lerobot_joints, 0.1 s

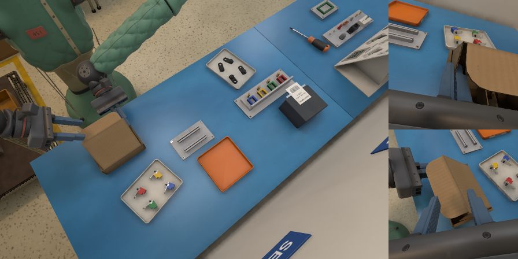R joints 120 53 -105 118 -66 42 -20, 716 -88 1072, 30 68 -67, 95 -24 19, 44. L joints 116 33 -113 130 -149 83 109, 739 35 982, 93 0 -36, 0 -100 1, 1. Torso joints 481. Base. Camera 1102 27 1692, -27 24 -93, 61 79 3
{"right_j1.pos": 120.4, "right_j2.pos": 53.0, "right_j3.pos": -105.0, "right_j4.pos": 117.7, "right_j5.pos": -66.3, "right_j6.pos": 42.4, "right_j7.pos": -20.2, "right_grip.pos": 40, "left_j1.pos": 116.0, "left_j2.pos": 33.1, "left_j3.pos": -113.5, "left_j4.pos": 129.9, "left_j5.pos": -148.9, "left_j6.pos": 83.3, "left_j7.pos": 109.4, "left_grip.pos": 1, "t1.pos": 480.8, "forward.pos": 0.0, "left.pos": 0.0, "turn_left.pos": 0.0}

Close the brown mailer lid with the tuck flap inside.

{"right_j1.pos": 116.7, "right_j2.pos": 50.6, "right_j3.pos": -101.5, "right_j4.pos": 115.0, "right_j5.pos": -61.9, "right_j6.pos": 44.7, "right_j7.pos": -31.7, "right_grip.pos": 40, "left_j1.pos": 116.0, "left_j2.pos": 33.1, "left_j3.pos": -113.4, "left_j4.pos": 129.9, "left_j5.pos": -148.8, "left_j6.pos": 83.2, "left_j7.pos": 109.4, "left_grip.pos": 0, "t1.pos": 480.7, "forward.pos": 0.0, "left.pos": 0.1, "turn_left.pos": 0.0}
